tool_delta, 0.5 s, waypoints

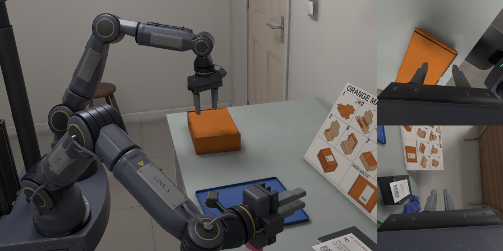R 184 501 724, 85 2 53, 2 -100 2, 16. L 27 578 1398, 0 100 0, -85 0 -53, 57. Base. Camera 733, -2 42 91, 100 6 0

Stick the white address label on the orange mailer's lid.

R490389522515501500510 L500500500 B500500500
